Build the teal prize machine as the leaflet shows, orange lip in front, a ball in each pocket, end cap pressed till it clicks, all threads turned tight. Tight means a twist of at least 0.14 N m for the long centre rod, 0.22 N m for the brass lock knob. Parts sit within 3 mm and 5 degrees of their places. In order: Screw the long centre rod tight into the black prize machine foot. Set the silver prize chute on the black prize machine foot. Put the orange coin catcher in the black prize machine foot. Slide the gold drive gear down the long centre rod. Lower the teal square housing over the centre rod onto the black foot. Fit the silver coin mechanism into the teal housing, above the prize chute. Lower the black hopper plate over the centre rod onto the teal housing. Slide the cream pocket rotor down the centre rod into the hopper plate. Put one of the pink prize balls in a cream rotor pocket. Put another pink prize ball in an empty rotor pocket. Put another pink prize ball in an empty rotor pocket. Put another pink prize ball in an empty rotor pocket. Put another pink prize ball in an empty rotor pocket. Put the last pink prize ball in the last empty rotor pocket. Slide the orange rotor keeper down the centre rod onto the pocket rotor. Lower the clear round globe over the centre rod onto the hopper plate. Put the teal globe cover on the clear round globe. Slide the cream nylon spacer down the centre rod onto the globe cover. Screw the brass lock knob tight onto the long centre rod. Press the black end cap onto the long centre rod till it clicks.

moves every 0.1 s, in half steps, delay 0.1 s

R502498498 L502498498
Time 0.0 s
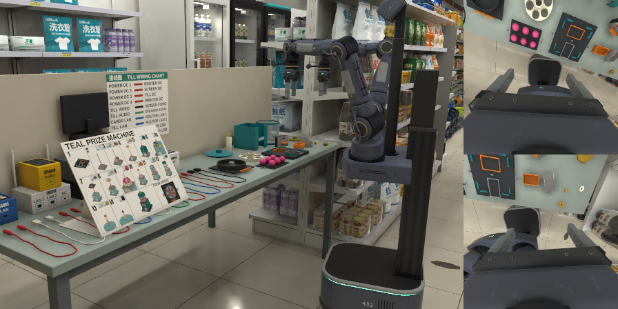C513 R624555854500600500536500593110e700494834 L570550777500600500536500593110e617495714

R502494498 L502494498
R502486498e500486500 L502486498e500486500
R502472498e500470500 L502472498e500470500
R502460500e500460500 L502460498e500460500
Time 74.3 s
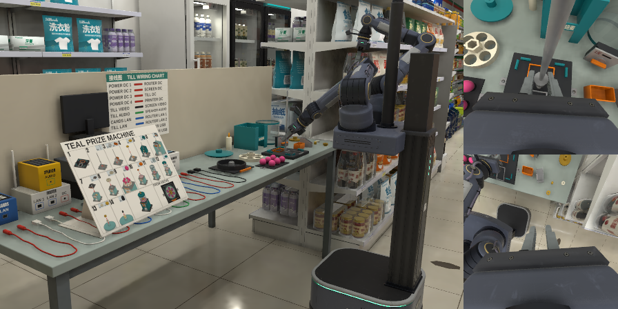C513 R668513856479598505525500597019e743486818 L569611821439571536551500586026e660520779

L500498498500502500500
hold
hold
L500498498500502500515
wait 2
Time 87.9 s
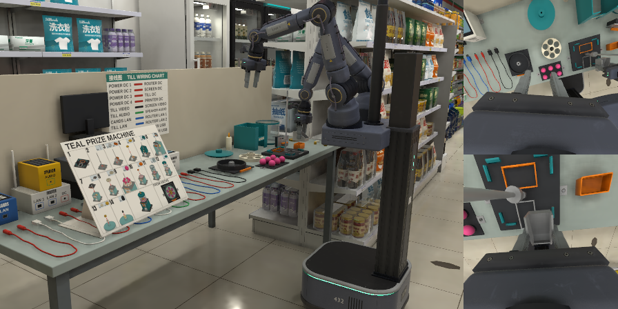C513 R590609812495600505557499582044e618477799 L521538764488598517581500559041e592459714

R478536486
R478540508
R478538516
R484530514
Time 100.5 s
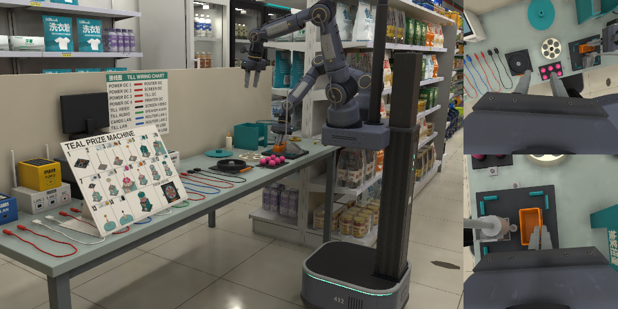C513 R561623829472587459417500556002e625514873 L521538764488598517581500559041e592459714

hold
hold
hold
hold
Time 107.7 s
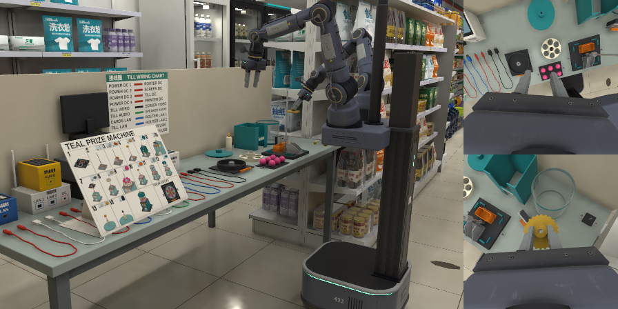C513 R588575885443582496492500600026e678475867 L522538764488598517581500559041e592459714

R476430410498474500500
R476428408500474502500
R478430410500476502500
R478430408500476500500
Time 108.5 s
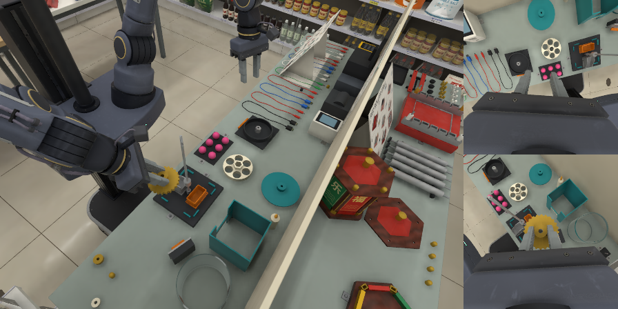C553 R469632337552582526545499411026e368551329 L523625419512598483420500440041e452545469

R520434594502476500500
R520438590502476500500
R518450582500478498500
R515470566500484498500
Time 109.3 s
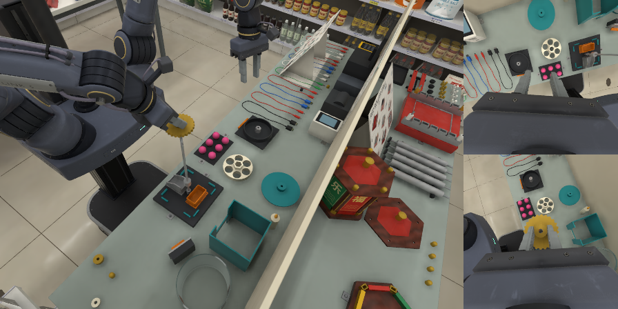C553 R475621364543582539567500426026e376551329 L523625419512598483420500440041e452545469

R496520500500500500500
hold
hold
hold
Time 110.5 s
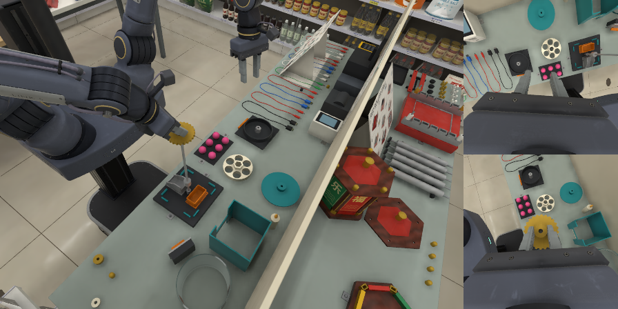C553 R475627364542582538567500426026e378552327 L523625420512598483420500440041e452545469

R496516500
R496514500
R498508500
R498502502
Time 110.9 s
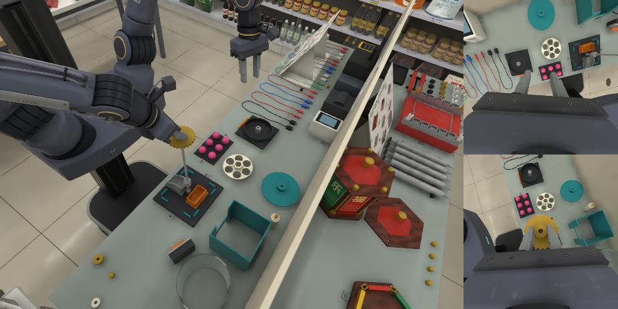C553 R475631364542582538567500426026e379553327 L523625420512598483420500440041e452545469

R498498502
hold
R498500500
R498518500
R498540500
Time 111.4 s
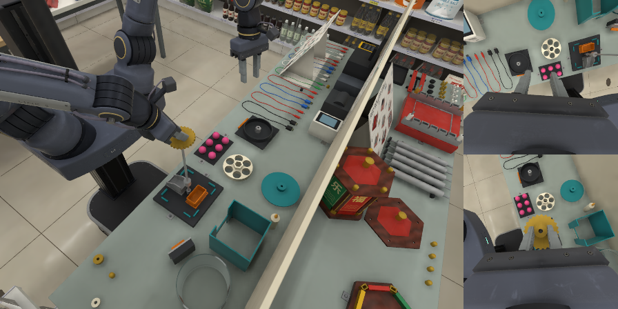C553 R475632364542582538567500426026e380553326 L523625420512598483420500440041e452545469

R498562500
R496574500
R498580500
R498582500
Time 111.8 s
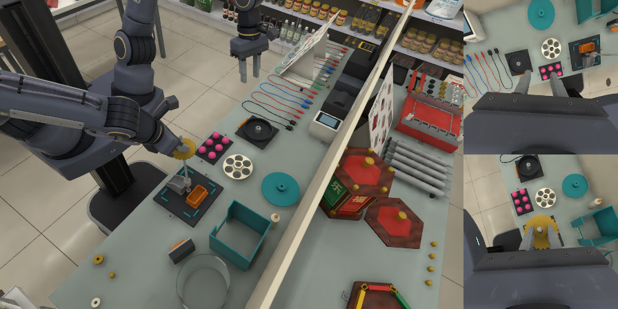C553 R475648364542582538567500426026e387558322 L523625420512598483420500440041e452545469

R498580502
R498578502
R496582500
R498580500
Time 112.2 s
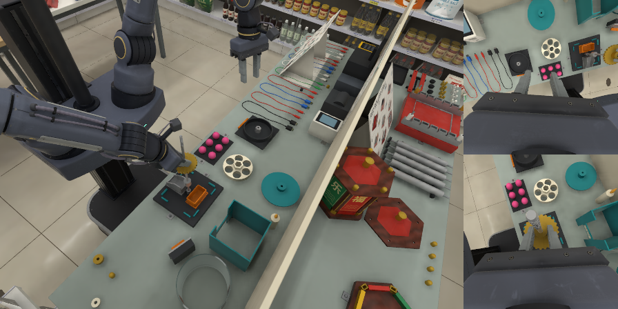C553 R475666364542582538567500426026e398565317 L523625419512598483420500440041e452545469

R498576500
R498572500
R498560500
R498544500
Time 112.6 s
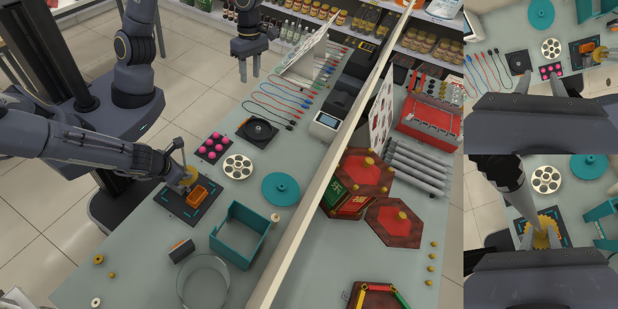C553 R475682364542582538567500426026e408574314 L523625419512598483420500440041e452545469

R496530500
R498522500
R498510500
hold
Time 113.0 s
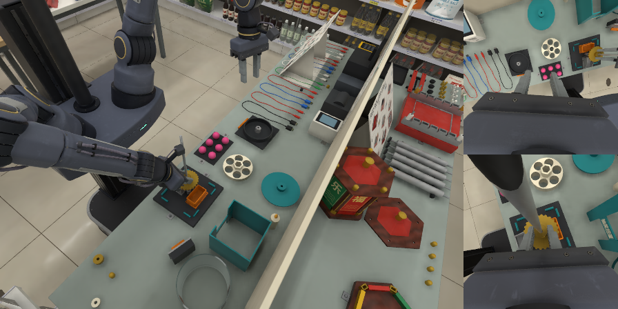C553 R475687364542582538567500426026e411577314 L523625420512598483420500440041e452545469

R498500502
hold
R498500502500500500516
hold
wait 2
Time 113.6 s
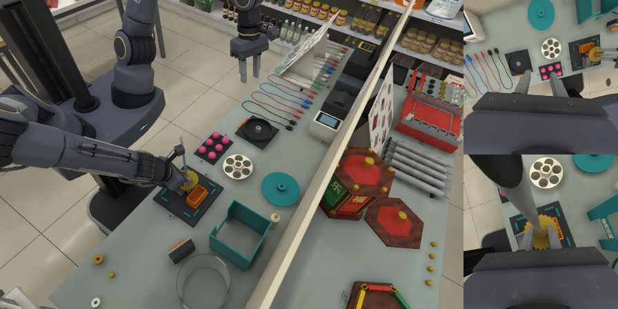C553 R475687364542582538567500426038e411577314 L523625419512598483420500440041e452545469

hold
hold
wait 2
R488480492
R478460482500500500486
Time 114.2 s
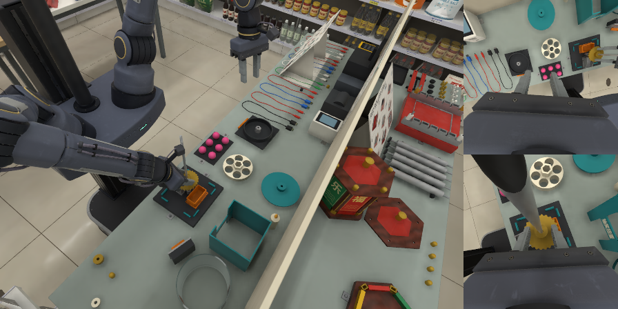C553 R474686363542582538567500426042e409576313 L524625420512598483420500440041e452545469

R473446475500506502500
R473438473498512502500
R475428467498522502500
R479424460498532504500
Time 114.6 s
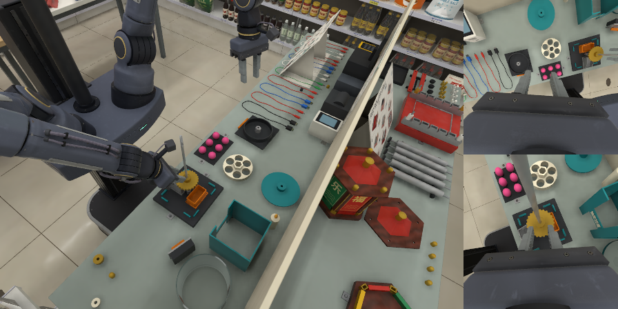C553 R469673357544583533560500420028e396565316 L523625419512598483420500440041e452545469

R499438448496536506500
R523454434496536506500
R542474425498536506500
R554490419498538506500
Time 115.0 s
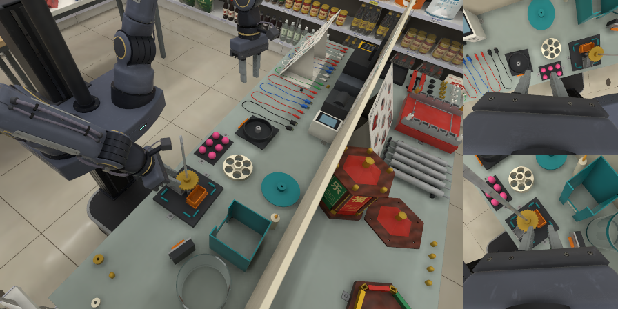C553 R473663344548586519536500407028e390556325 L523625420512598483420500440041e452545469

R564500425498538506500
R571502435498538506500
R577502454498538506500
R583504472498538506500
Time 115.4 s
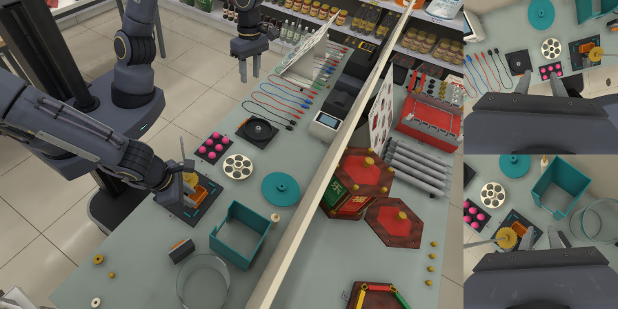C553 R488663330547588504508501400028e403558331 L523625419512598483420500440041e452545469

R588504490498538506500
R590504506500538506500
R590502520500538506500
R585504526500538506500
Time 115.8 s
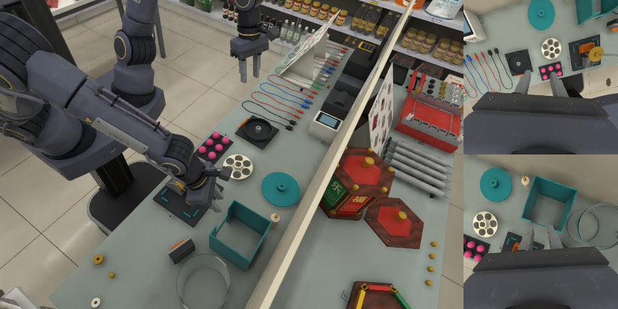C553 R507664330541591492480501402028e422563345 L524625420512598483420500440041e452545469

R585508530500538504500
R579516528502538504500
R558530521502532504500
R534542513502526504500
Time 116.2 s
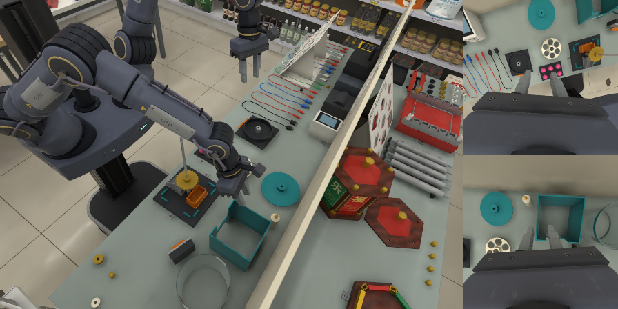C553 R524668335534593483454500411028e437575359 L524625420512598483420500440041e452545469

R512544504500516502500
R502538500500508500500
R498522500500502498500
hold
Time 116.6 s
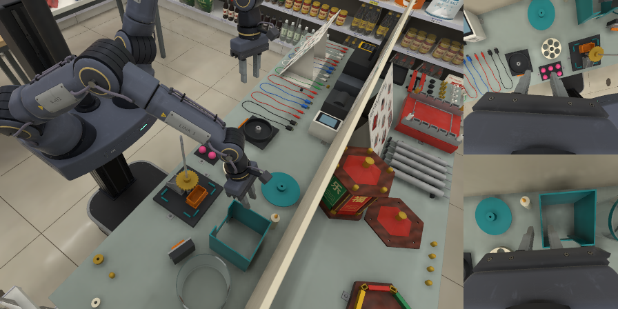C553 R526676336531593481447500415028e442581361 L524625420512598483420500440041e452545469

hold
hold
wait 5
R496498498
hold
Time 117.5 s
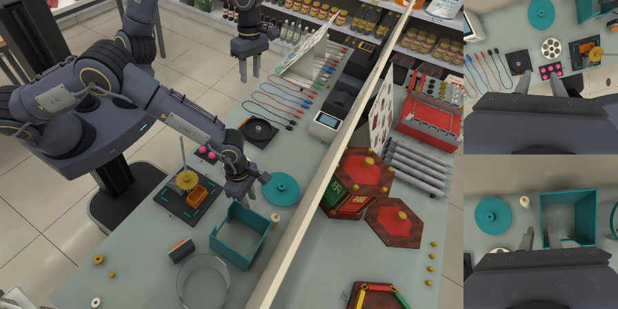C553 R526676336532593481448500415028e442581361 L524625420512598483420500440041e452545469

hold
hold
R494516500
R492536500500502500500
R492552500
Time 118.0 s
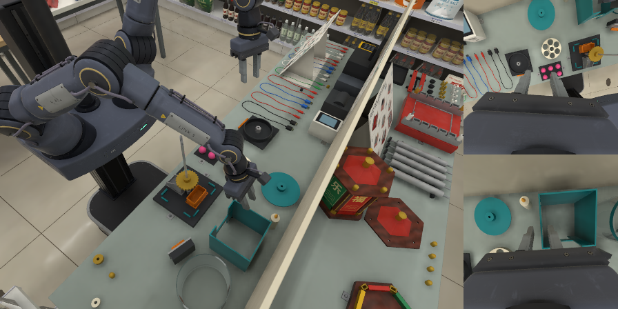C553 R525679336532593481447500415028e443582361 L523625420512598483420500440041e452545469

R498554500
R498554500
R496550500
R496540500
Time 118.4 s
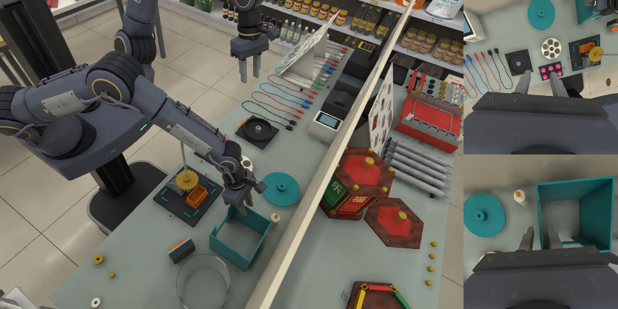C553 R525691336531593480447500415028e446589361 L524625420512598483420500440041e452545469

R498526500
R498512500
hold
hold
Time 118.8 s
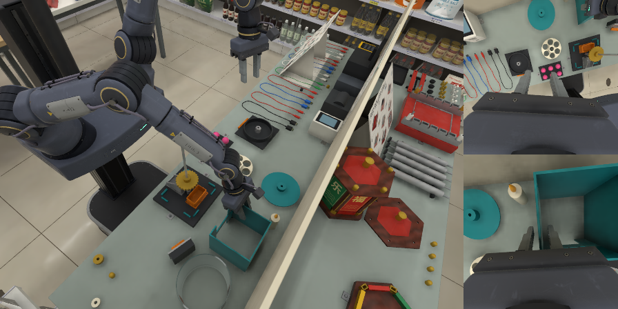C553 R525696336531593480447500415028e447592361 L524625420512598483420500440041e452545469

R498498500500500498472
hold
R498498498500500500500
hold
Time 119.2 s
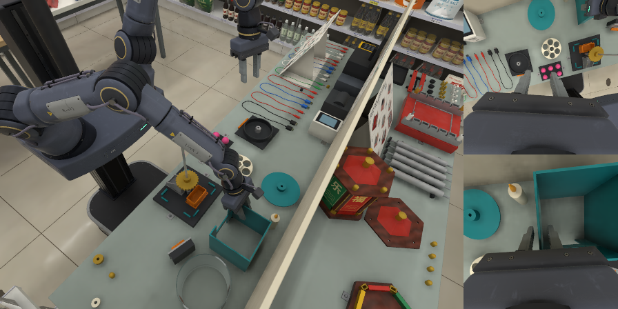C553 R525696336532593480447500415016e447592361 L524625420512598483420500440041e452545469

hold
hold
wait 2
R496476500
R496448500
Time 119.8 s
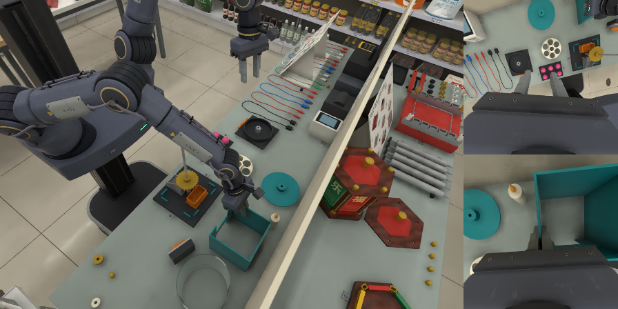C553 R525696336532593480447500415004e447591361 L524625420512598483420500440041e452545469

R500414498
R500392500
R500382500
R498382500
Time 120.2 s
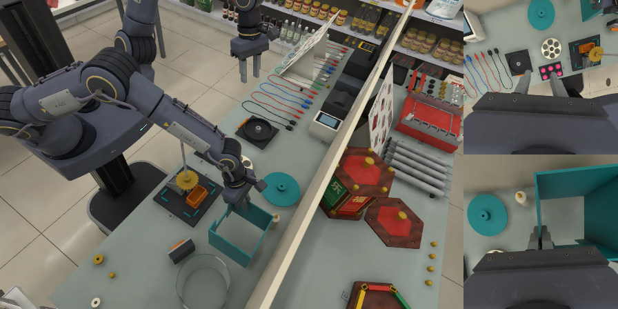C553 R525678336531593482447501416004e441579361 L524625420512598483420500440041e452545469

R498382500
R498378500
R496382500496500500500
R496382502
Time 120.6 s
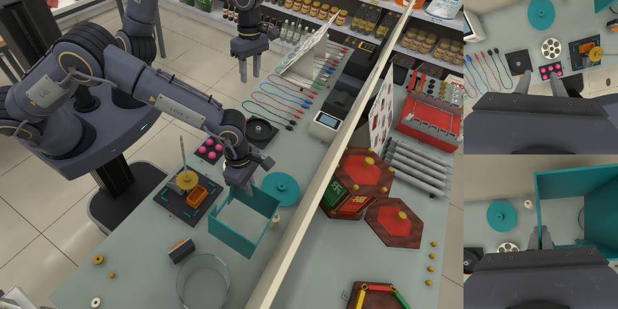C553 R525654336531593482446501416004e433569361 L524625420512598483420500440041e452545469

R492382504
R488380508496500498500
R482386514
R476386519
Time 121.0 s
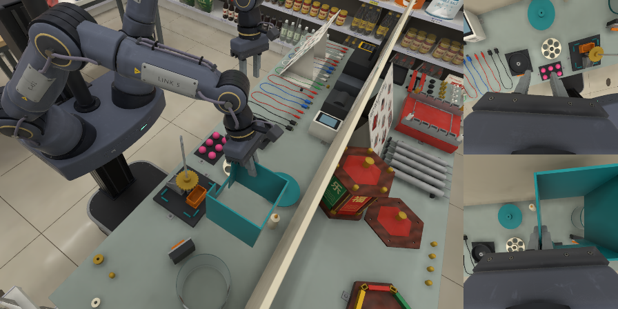C553 R523629338531593481446501416004e427562362 L524625420512598483420500440041e452545469

R465398531
R453406543
R441422555
R431438565
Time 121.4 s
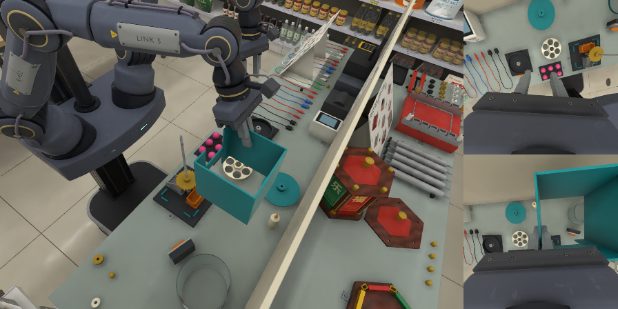C553 R515609346532593481446501416004e416554366 L524625420512598483420500440041e452545469

R422456572
R418470576
R416480576
R418486576
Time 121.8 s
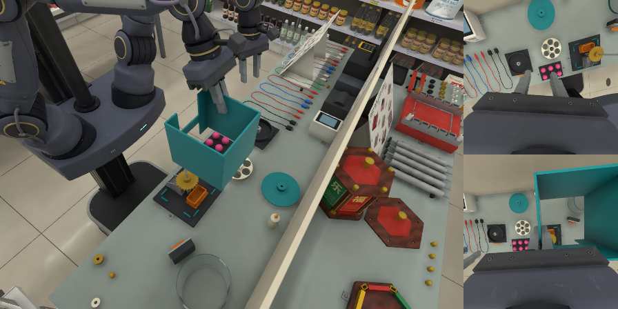C553 R499601361532593481446501416004e400545371 L523625420512598483420500440041e452545469

R418492578
R422498572
R441516555
R463536533
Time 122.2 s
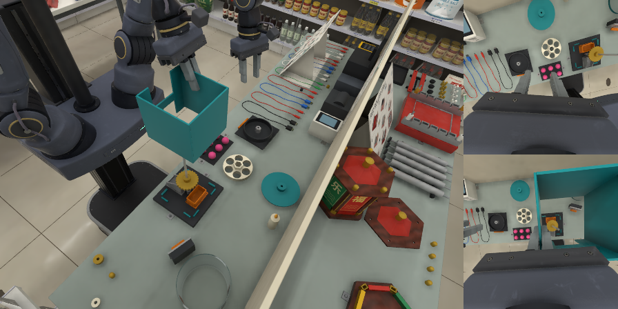C553 R483600377532593481446501416004e387541372 L523625420512598483420500440041e452545469

R482564514
R492584504
R496592500496502502500
R496594498
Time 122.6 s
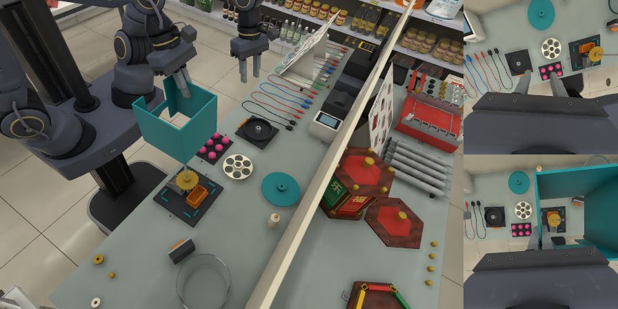C553 R480616380532593481446502416004e388542374 L524625420512598483420500440041e452545469

R494596498
R494596498
R494596500e543516539
R496596500
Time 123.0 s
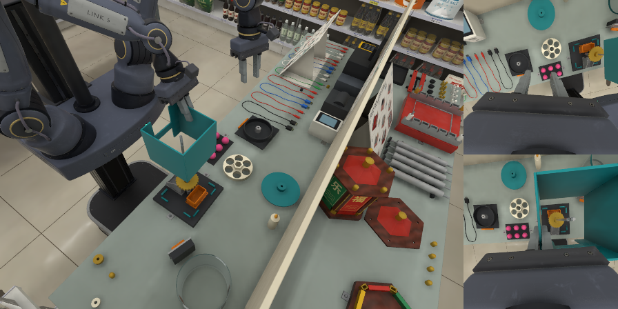C553 R480638380532593481446501416004e396544379 L524625420512598483420500440041e452545469

R496594500
R496592496
R494588496
R496580498
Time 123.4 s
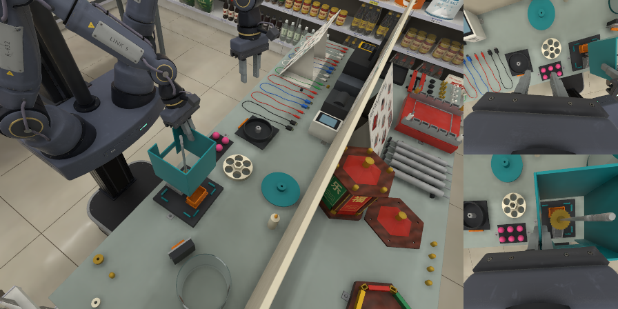C553 R480660380532593481446501416004e408550386 L524625420512598483420500440041e452545469

R494574498
R496564498
R496560498496500500500
R496552500
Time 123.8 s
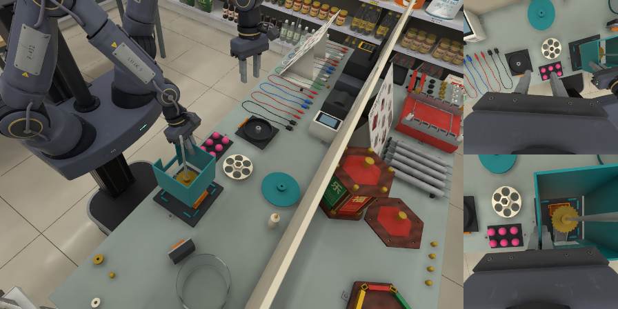C553 R480677380531593481446501416004e418558393 L524625420512598483420500440041e452545469

R494542500
R496532500
R496516498
hold
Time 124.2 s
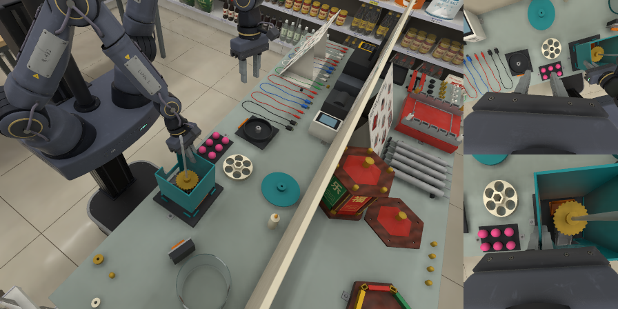C553 R480686380532593481446501416004e423564396 L524625420512598483420500440041e452545469

R496494498
hold
R498496500494500500500
hold
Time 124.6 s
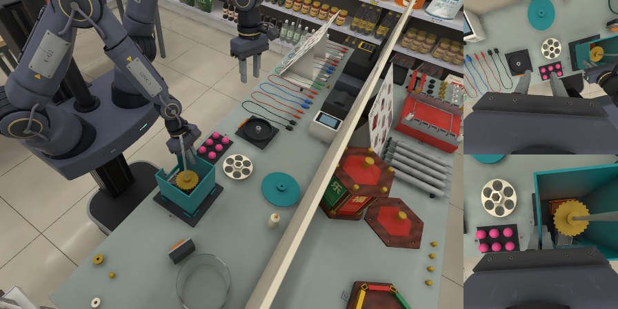C553 R480687380532593481446501416004e423564397 L524625420512598483420500440041e452545469

R496494500
hold
hold
hold
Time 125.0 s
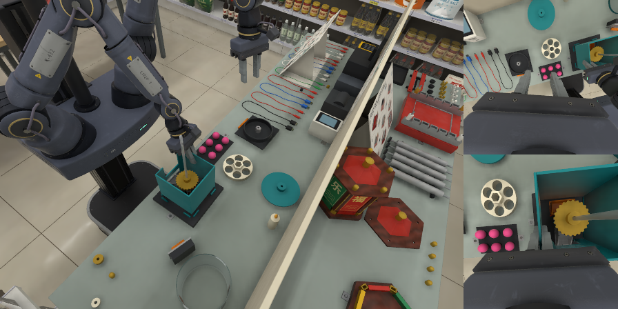C553 R480687380532593480446500416004e423564398 L524625420512598483420500440041e452545469

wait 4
R498500496496500502500
R498506496
R498510498
R498514500
